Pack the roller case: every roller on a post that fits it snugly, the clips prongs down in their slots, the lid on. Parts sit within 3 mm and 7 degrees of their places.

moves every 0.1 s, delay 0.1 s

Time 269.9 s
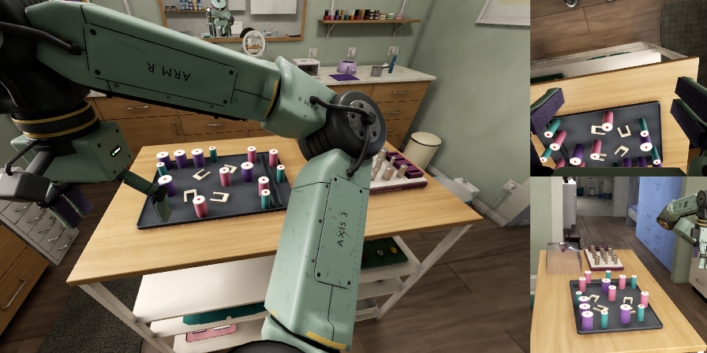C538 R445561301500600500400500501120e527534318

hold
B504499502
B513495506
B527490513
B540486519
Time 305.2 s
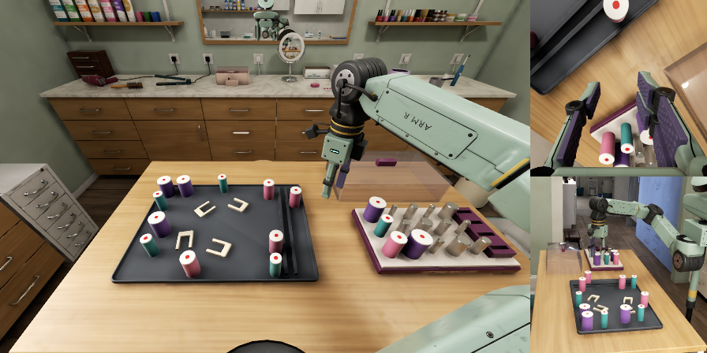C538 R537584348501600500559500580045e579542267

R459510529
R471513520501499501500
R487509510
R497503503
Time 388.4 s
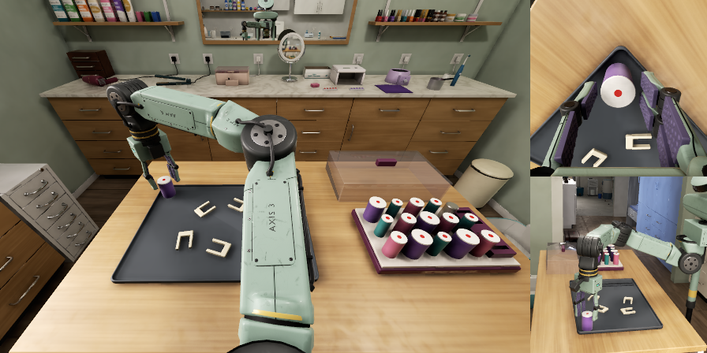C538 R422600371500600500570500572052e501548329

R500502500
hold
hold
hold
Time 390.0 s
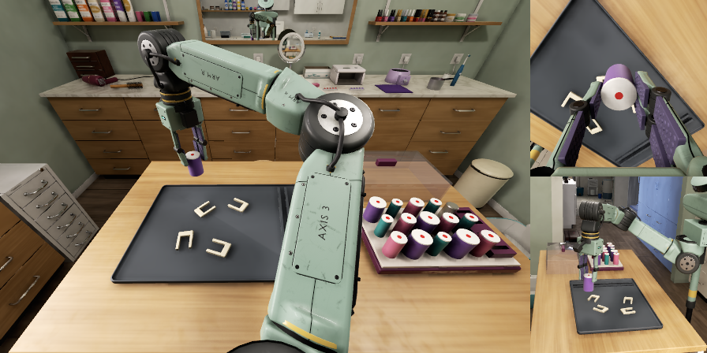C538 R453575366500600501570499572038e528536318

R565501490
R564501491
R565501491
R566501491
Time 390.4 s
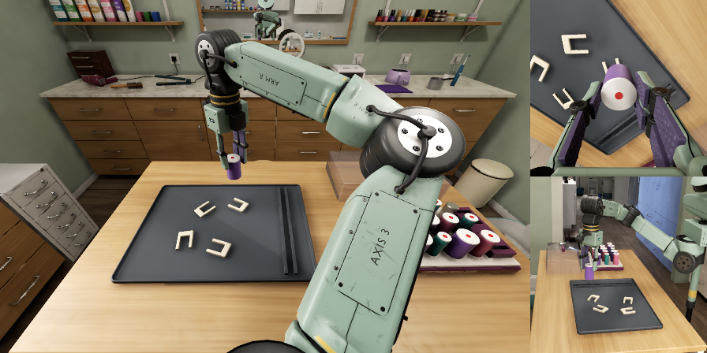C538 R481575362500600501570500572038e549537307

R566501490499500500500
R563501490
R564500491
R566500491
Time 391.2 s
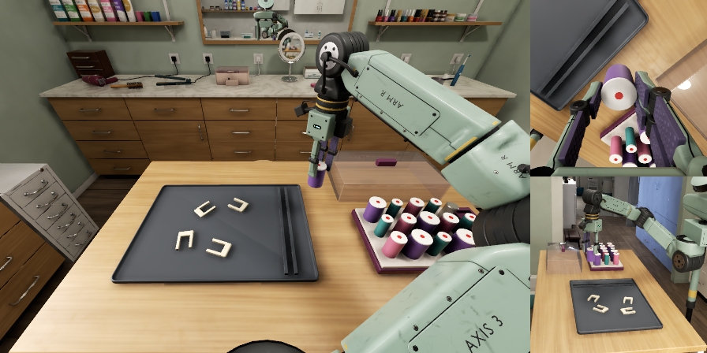C538 R536575354500600500570500572038e576546279

R564500490e509498472
R564500490
R564500491
R564500491
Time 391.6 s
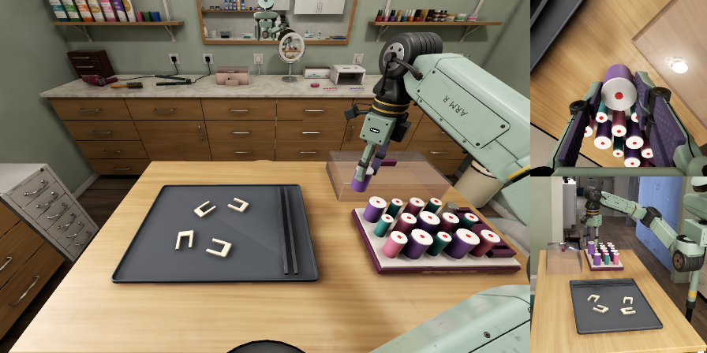C538 R564575350499600500569501572038e581546267

R562501491e501494487
R564501492e498490491
R564499491e499497498
R564500491
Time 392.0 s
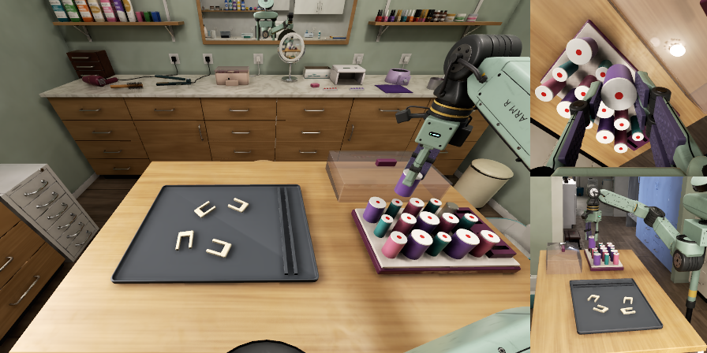C538 R592576346499600499570501572038e582545263

R562501492
R549503494
R535505496
R518504499
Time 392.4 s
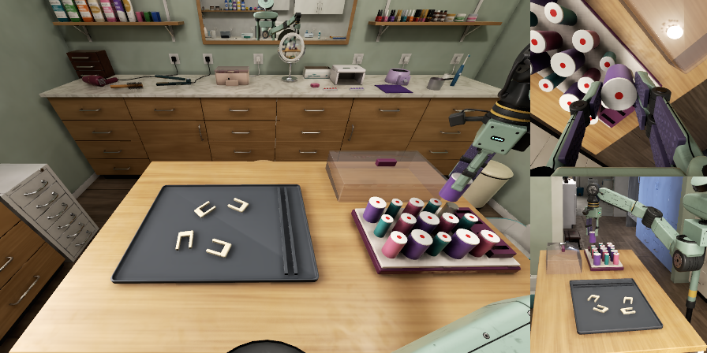C538 R617576343499600500570501572038e581547267

R505502501
hold
hold
R500510500
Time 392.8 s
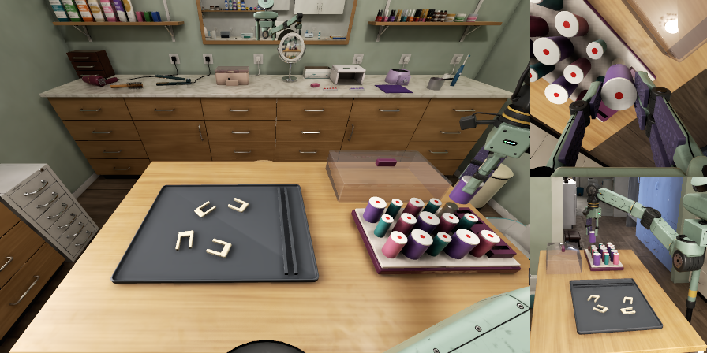C538 R622577342500600500570500572038e581547268

R500520500
R500525500
R500526500
R500528500
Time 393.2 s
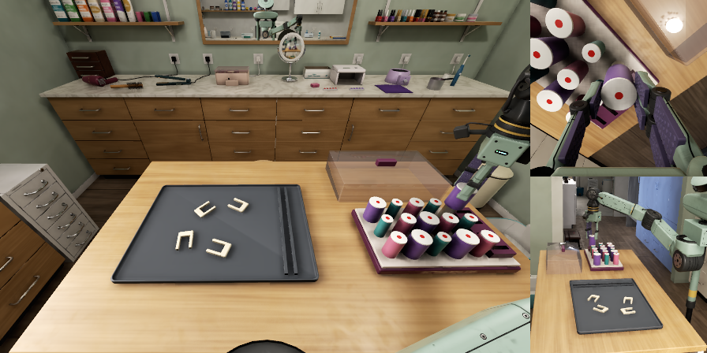C538 R621584342500600500569500572038e583551265

R500528501500500500510
R500517500
hold
R500500500
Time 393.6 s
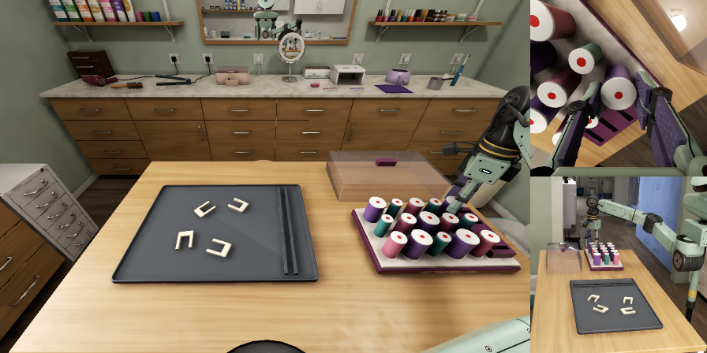C538 R621595342500600500570500572043e585556263

hold
hold
R500486500
R496472500
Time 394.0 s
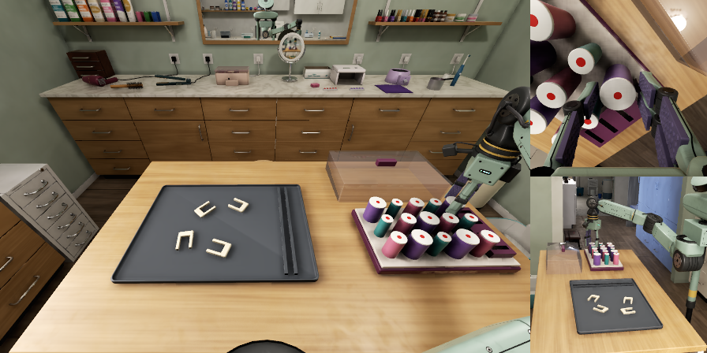C538 R622594342500600500570500572048e585556263

R475470499500501499503
R453480497499503499500
R439490495499503498500
R434499495498504498500
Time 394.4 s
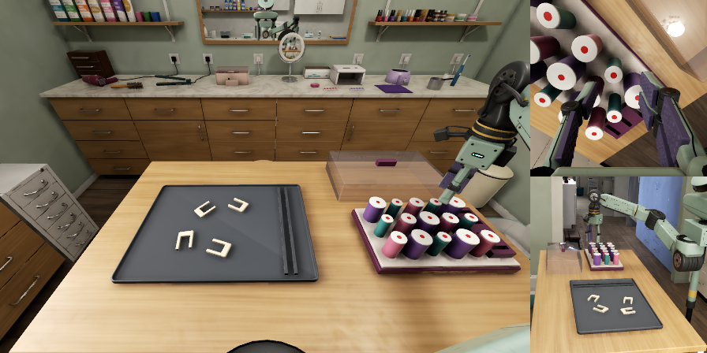C538 R608584342502600499571499570051e584550260

R432503495498505498500
R433503496498506498500
R433503496497507498500
R434504496496507498500
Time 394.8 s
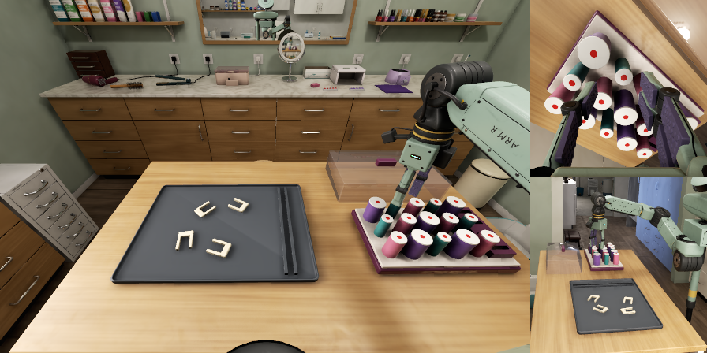C538 R579585339507600497576497564051e583546254

R432504496496508497500e493490518
R433503495495510496500e492492525
R433503495495511496500e489492532
R432504495494511496500
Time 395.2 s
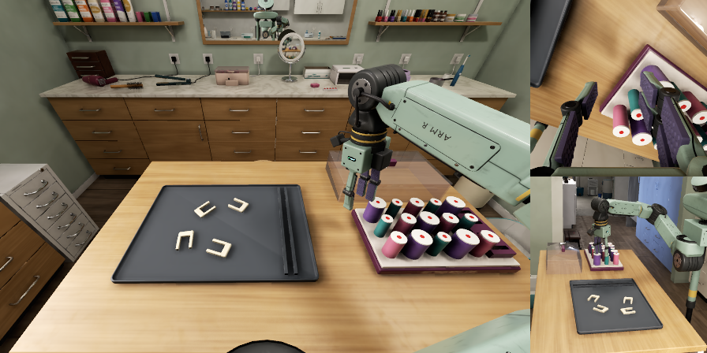C538 R551586337512599489584496554051e580542261

R432504496494511496500
R433503496494512496500e475484541
R433503495494511496500e476496547
R433503495494511496500e472498548
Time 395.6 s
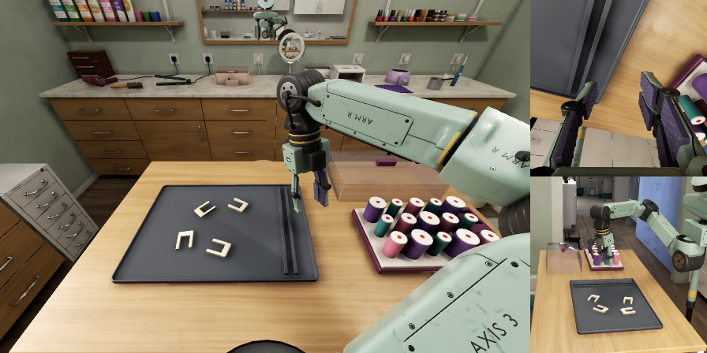C538 R522587335517596478592493539051e571535277

R434504496494510497500e470505549
R433503496495509498500e466506547
R431504495495508498500e461502544
R434503496496507498500e460509543
